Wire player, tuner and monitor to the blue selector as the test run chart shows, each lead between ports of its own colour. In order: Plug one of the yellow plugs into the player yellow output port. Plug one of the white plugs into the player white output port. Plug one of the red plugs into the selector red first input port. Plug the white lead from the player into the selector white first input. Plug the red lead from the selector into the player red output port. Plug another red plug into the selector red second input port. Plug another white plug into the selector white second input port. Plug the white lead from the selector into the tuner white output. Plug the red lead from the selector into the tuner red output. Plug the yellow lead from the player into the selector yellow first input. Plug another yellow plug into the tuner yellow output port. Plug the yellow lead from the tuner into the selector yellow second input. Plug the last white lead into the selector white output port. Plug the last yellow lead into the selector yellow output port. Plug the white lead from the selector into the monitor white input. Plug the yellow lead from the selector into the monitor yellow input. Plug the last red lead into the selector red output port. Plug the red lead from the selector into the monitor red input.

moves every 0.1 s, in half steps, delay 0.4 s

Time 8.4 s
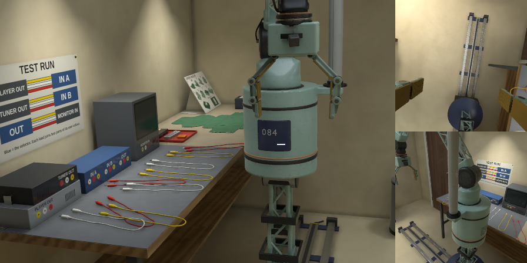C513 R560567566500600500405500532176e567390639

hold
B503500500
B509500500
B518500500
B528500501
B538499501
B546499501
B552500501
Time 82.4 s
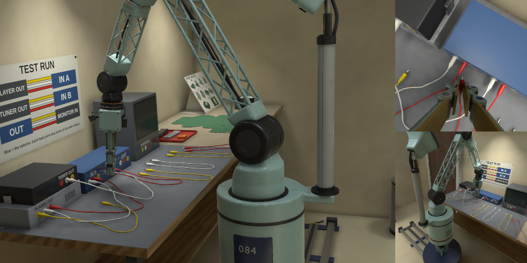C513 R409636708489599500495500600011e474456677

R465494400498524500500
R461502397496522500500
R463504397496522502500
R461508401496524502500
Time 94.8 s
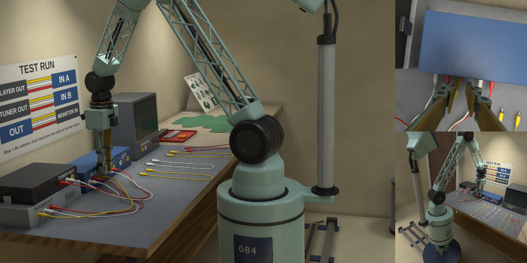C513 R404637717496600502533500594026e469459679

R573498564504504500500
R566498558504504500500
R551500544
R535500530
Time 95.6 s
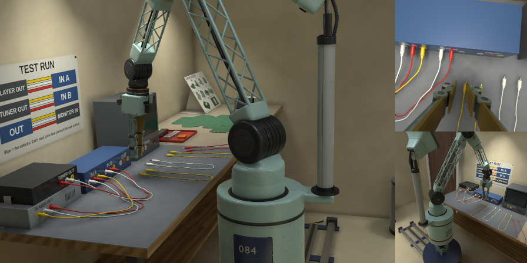C513 R431631740490599503536501593026e491453689

R504518498
R508538499500502500500
R512558497
R517564494500502500500
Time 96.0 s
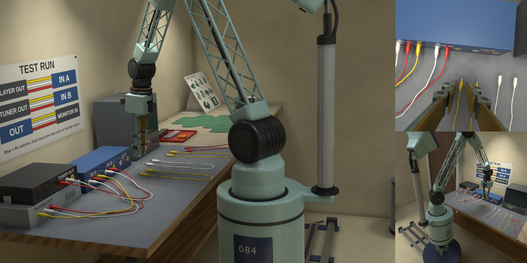C513 R434631743490599503536501593026e492452689

R513564495
R508556497
R504544498
R502532498
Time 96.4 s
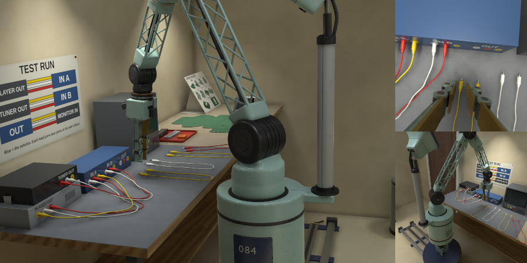C513 R435638743490599503537501593026e489455693

R502518500
hold
hold
R500500500502500500474
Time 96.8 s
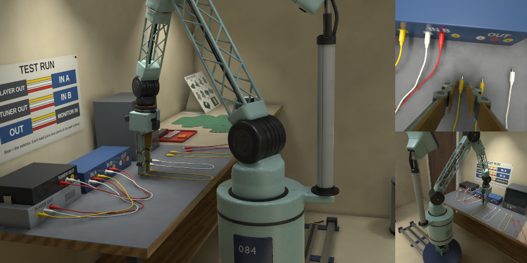C513 R437649742490599503537501593026e483461700

hold
hold
hold
hold
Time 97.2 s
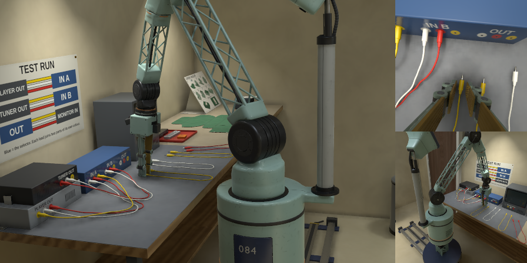C513 R438652742490599503537500593026e481462702

hold
hold
hold
R498480496
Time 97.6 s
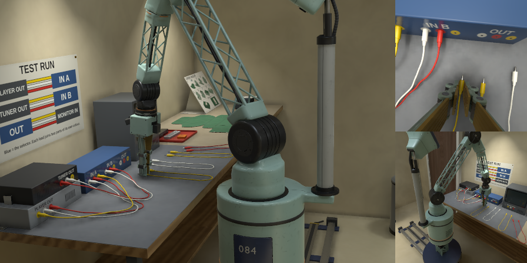C513 R438652742490599504537500593011e481462701

R497456492
R496426485
R492412479
R485406468
R477412455
R463434438
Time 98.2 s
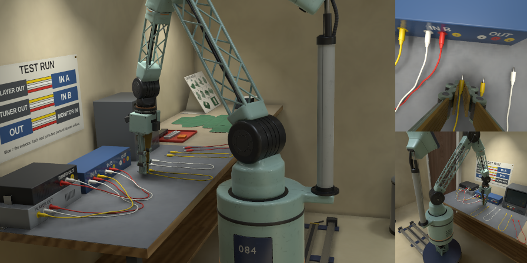C513 R437648741490599505537500593011e484459698

R452456422
R443480413496498500500
R442494407496496500500
R440502407496496502500
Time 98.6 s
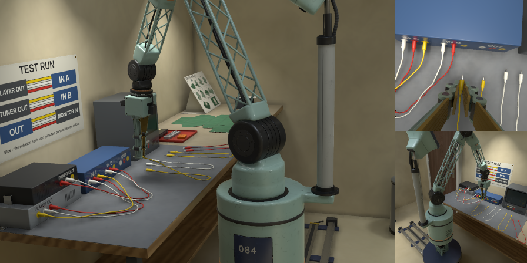C513 R435632736490599505537499593011e494450683

R442504405
R442502405496496504500
R442504405
R442504405
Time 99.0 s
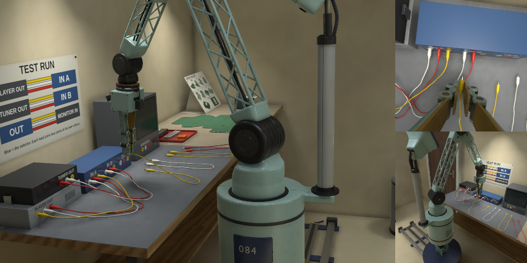C513 R424623718491599506537498593011e492447671

R442504407494496503500
R441506411
R443512419
R445520434496498502500
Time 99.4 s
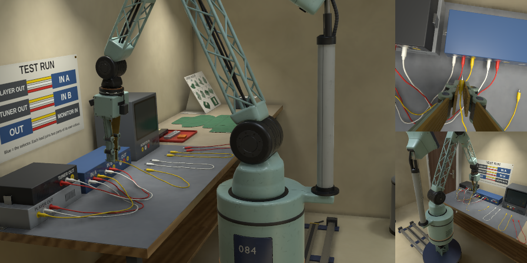C513 R414623701491599506535497594011e487447662

R449524450
R457526467
R468522480
R483514490
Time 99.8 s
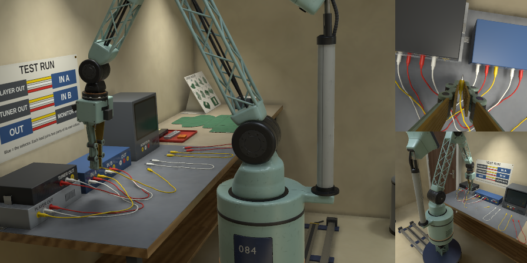C513 R402624682491599506534498594011e480449655

hold
hold
hold
R492502503
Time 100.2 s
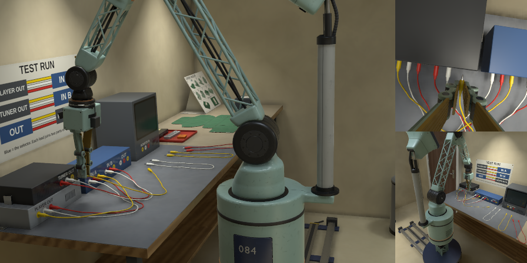C513 R392629673491600505533498594011e471453653

R483502506
R477502508
R477500508
R477500508
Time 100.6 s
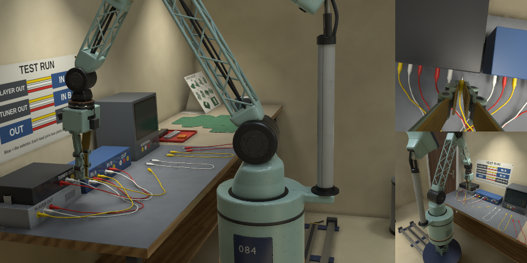C513 R391630672490599504533500594011e470453653

R477500508
R481500506
hold
R498500502
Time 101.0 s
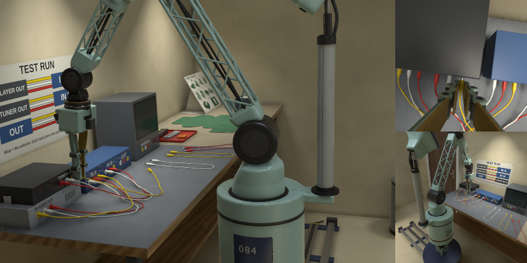C513 R388630673491600503533500594011e468454654

R504500500
R504500498
hold
hold
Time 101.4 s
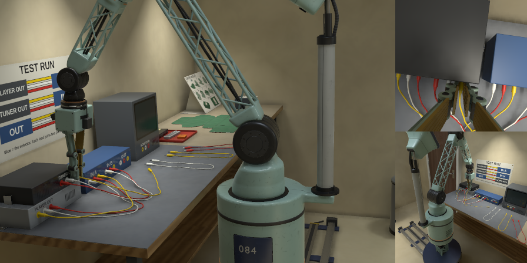C513 R385630674492600503533500594011e466455654

R504500498500500500511
hold
hold
hold
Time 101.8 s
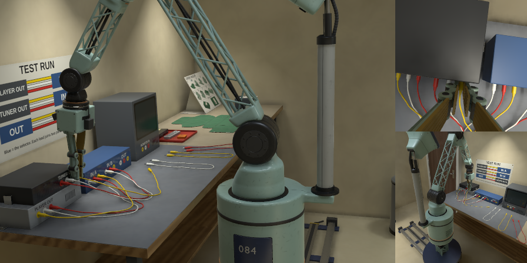C513 R385630674490599504533500594011e467455654

R500500500
hold
R506490505
R517472514
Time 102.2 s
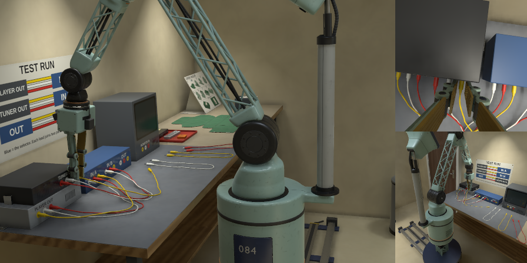C513 R386630674489599504533500594022e467455654

R532458534498506500504
R548458558498516500500
R558472579500524498500
R560488591500530498500
R561500599500532498500
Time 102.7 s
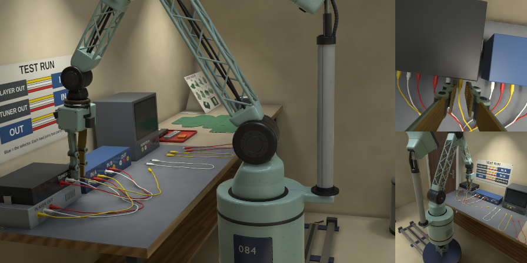C513 R387628675490599504533500594022e470453654

R563504602502532498500
R563504600504532496500
R561504599504534496500
R561502599504534496500
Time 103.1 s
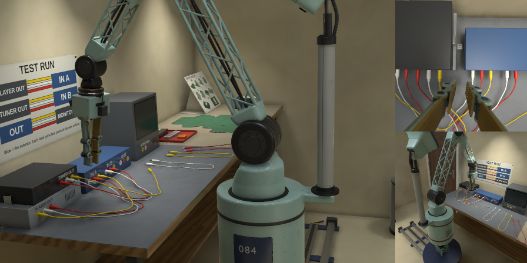C513 R398621690490599504547501588026e481449659

R563502600504534496500
R563504600504534496500
R563504602504534496500
R561506599504532496500
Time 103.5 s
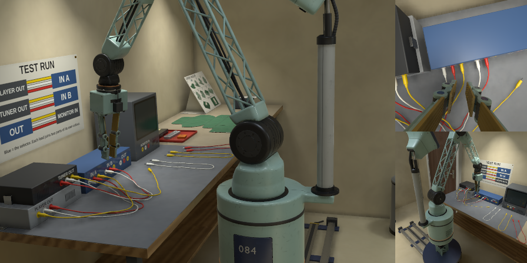C513 R411622711491599505566502575026e486449668

R561508599504532496500
R560518595504528496500
R557530587504518496500
R546538572504510496500
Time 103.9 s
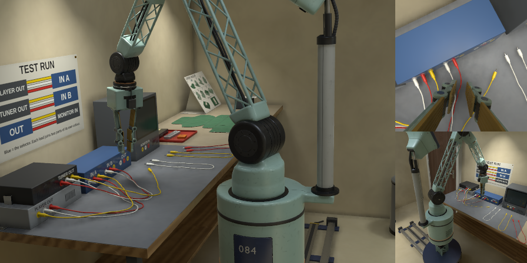C513 R424622731492599507582502557026e491449678

R533536550
R519526528
R509512511504500496500
hold
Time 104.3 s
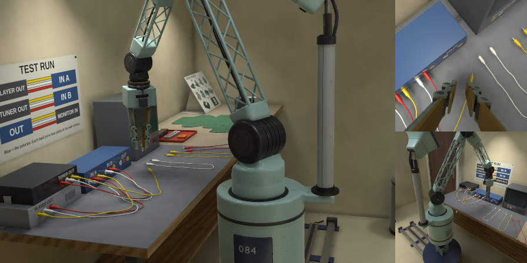C513 R436626751494600508591502541026e493452689

hold
hold
R500518496500500500497
R503536492
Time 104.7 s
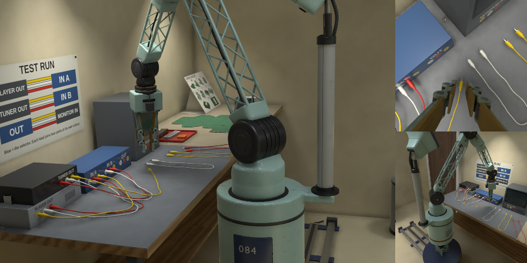C513 R441631758495600508592501539026e493455695

R505558489500502500500
R506564487
R505564489
R505556492
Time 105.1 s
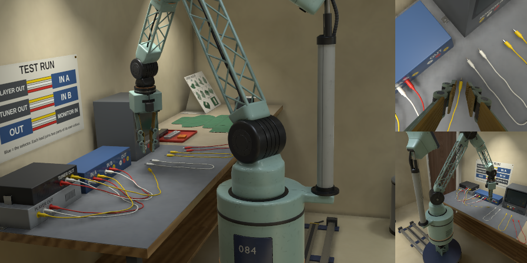C513 R441632758496599509592500539025e492455695

R503544494
R500534496
R500516498
hold
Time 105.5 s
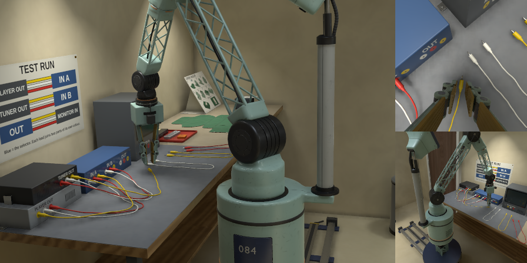C513 R442645756496599509592500538023e486460702

hold
R500502502500500500477
hold
hold
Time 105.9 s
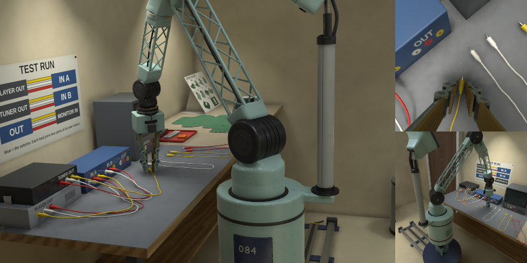C513 R442652755496599509592500538023e482464706

hold
hold
hold
hold
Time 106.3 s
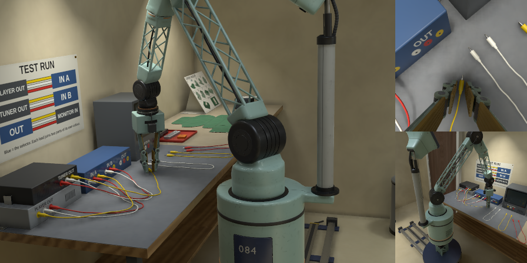C513 R442652755496599509592500538022e482464706

hold
R496478498
R493456493
R483436486500498500500
R476436483500492500500
R476450481500480498500
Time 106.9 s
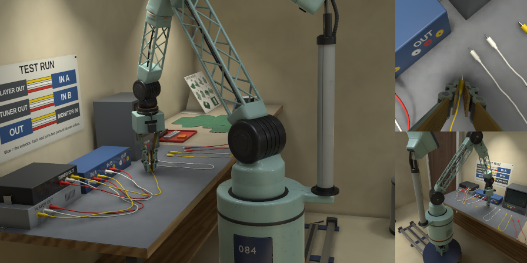C513 R442652755496599509592500538011e482464706

R477472485498470500500
R477488487498464500500
R479492488498464500500
R477494487500464502500
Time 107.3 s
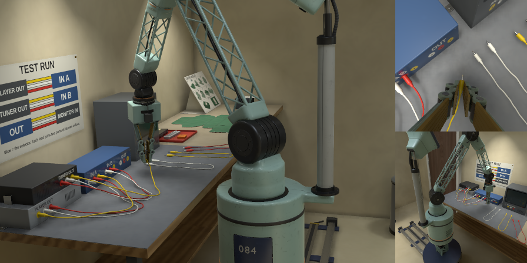C513 R438639752495599510591500542011e486458697

R475498487500464502500
R473500485498464500500
R473504485498464500500
R473506487498464500500
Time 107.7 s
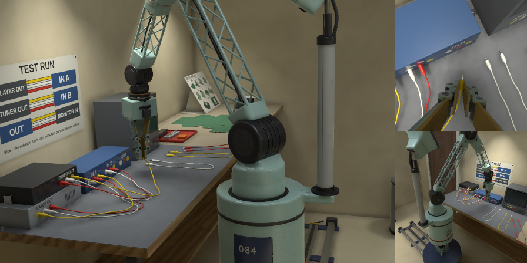C513 R434636749494599509579499561011e487456694

R475506489500464502500
R475506491500464502500
R475508491500466502500
R467516490498476502500
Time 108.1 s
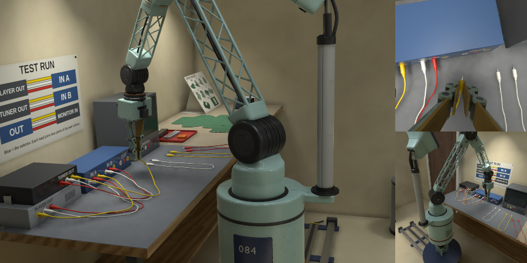C513 R428637746493600506558499582011e485457693

R461524490498488502500
R462528494
R468526498
R482514500
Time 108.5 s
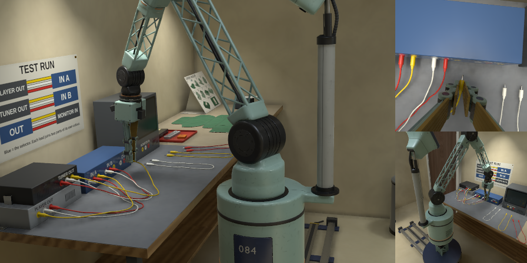C513 R423638744491600504535499594011e482458693

hold
hold
R500500500
hold
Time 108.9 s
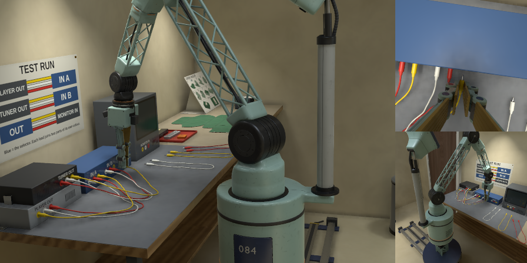C513 R416644743491600503533500595011e475462696

R492502503
R483500506
R479500508
R479500508
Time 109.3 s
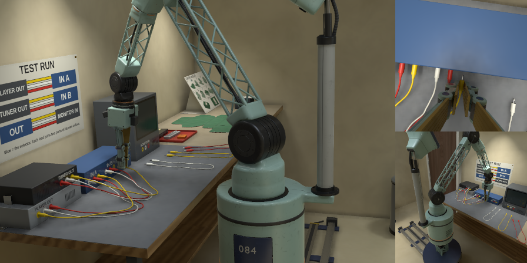C513 R415644743490599503533500594011e475463696

R479500508
R477500510502500502500
R481500508
hold
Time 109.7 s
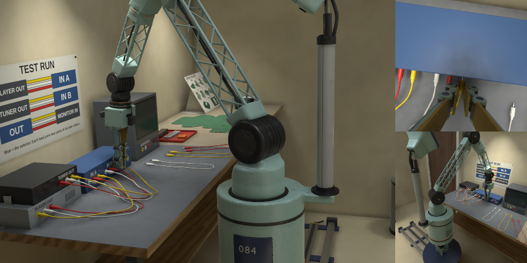C513 R412644744491600503533500594011e473464697

R498500502
R504500498
R504500498
hold
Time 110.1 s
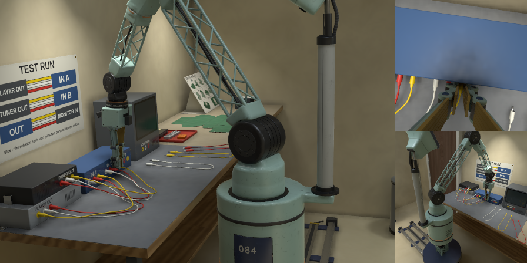C513 R410644745492600503533500594011e471465697

hold
R504500498498500498511
R504500498500500500500
hold
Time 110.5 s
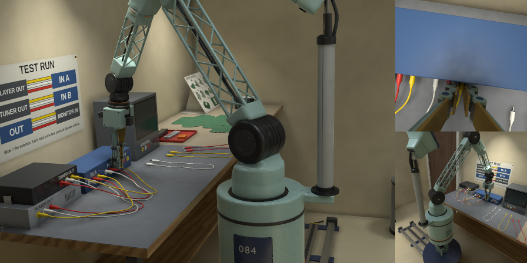C513 R410644745490599504533500594011e472464697

hold
hold
R500500500
R504490502
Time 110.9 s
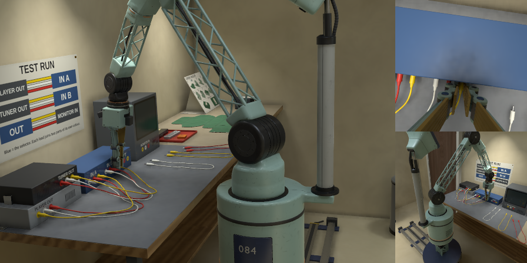C513 R410644745490599503533500594019e472465697

R509472507
R522454519500500500504
R536446534500502500500
R551454552500504500500
R557470571500506500500
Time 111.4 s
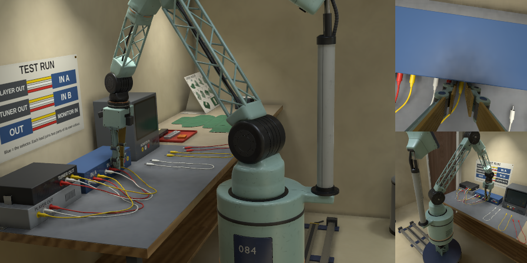C513 R411644745490599503533500594022e472464697

R559488581498508498500
R561498583498508498500
R559500581500506498500
R556500575502506498500
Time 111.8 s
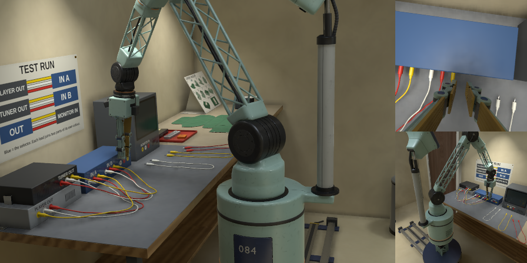C513 R418633752490599504534500594026e481459696

R546500561504506498500
R533498546
R519500528502504496500
R507502511502502496500
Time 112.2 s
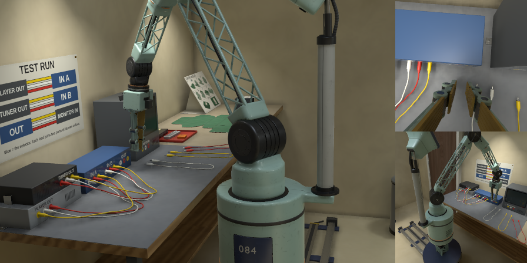C513 R430631769489599503539502592026e489460704

hold
hold
hold
R504516498500498500497
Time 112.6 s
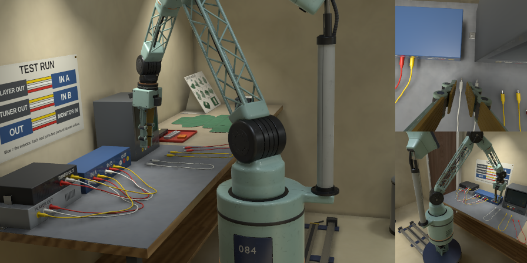C513 R437631779490599503541501591026e492461709

R508536497500496500500
R513556493500494500500
R513566491500492500500
R513564493500492500500
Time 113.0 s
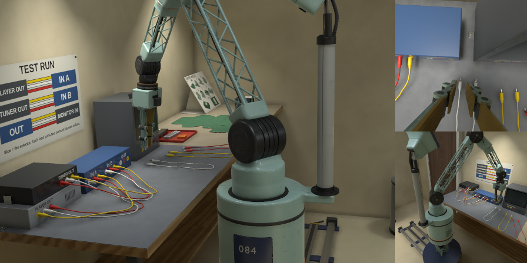C513 R437631779491599504541500591026e492461709

R509558495
R504544496502498500500
R500532498
R500518500
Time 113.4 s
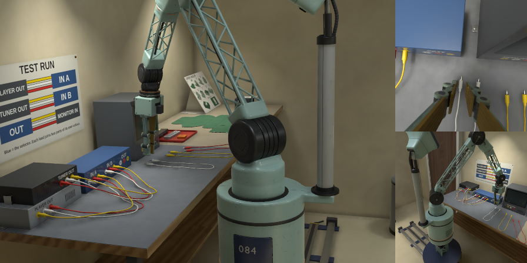C513 R440641778491599504538500593023e489465714

hold
hold
R500500500500500500477
hold
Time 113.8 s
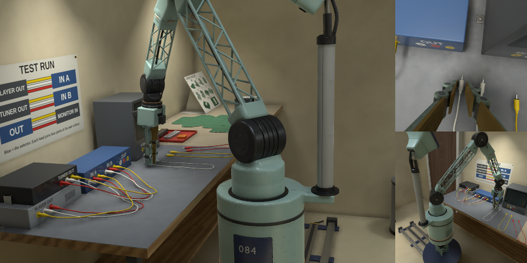C513 R441651777491599504535500594023e486470719

hold
hold
hold
hold
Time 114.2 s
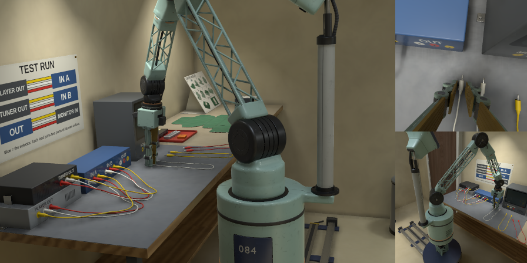C513 R441652777491599504535500594023e486470720

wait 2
R499476494
R493452487
R483428472
R471428456
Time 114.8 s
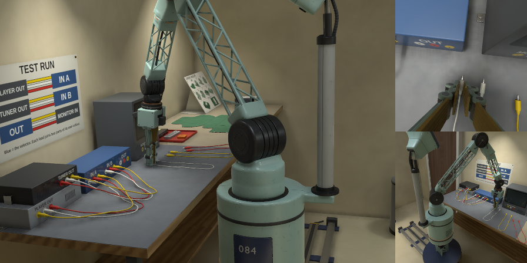C513 R441652777491599504535500594011e486470720

R453448436498496500500
R438482427
R433516436498496500500
R441526453
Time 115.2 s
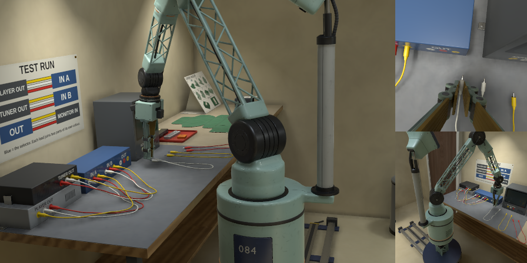C513 R439644775490599504535499594011e489465713

R453532475
R465530486
R480520496
hold
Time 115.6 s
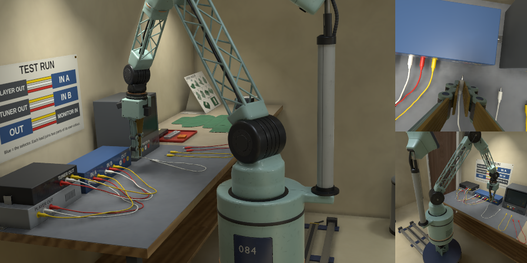C513 R426639760491600505533498594011e484461702

hold
R492502503
R483502506
R479500508
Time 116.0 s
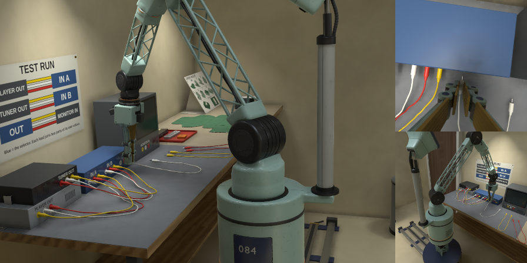C513 R420644757491600504533499594011e477465703

R479500508
R477500508
R475500509
hold
